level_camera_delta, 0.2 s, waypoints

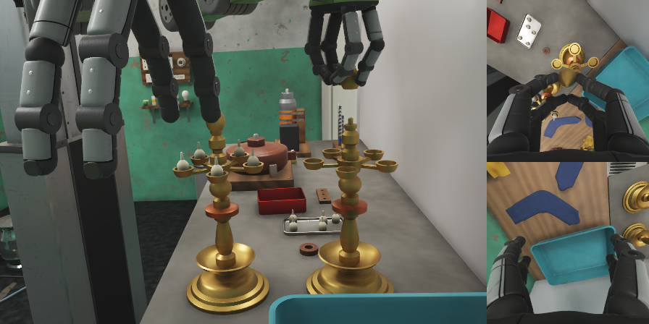R -69 50 288, 0 100 0, 31 0 95, 126, tips 18 -74 147, 18 74 147, -18 74 147, -18 -74 147. L 139 58 639, 0 100 1, 53 1 -85, 23, tips 18 18 147, 18 -21 147, -18 -7 143, -18 6 143. Base. Camera 391, -2 27 96, 100 6 0

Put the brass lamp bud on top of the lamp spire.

R500500501 L496510476499500500485t500489496i500517494m500502499r500497499 B500500500
